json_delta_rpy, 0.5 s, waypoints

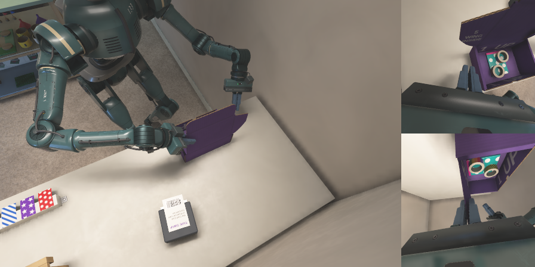R 573 -138 173, 36 65 -66, -91 40 -10, 7. L 616 118 140, 38 -49 -78, -76 -65 5, 4. Base. Camera 803 -434 915, -26 40 -88, 79 61 4

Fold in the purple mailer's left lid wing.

{"right": {"position": {"x": 0.2, "y": -0.2, "z": -0.1}, "rotation": {"roll": -0.1, "pitch": -0.1, "yaw": 0.0}}, "left": {"position": {"x": 76.8, "y": 0.6, "z": 37.7}, "rotation": {"roll": -12.1, "pitch": -13.2, "yaw": -14.8}, "grip": 0.00}, "base": {"forward": 0.2, "left": 0.1, "turn_left": 0.0}}
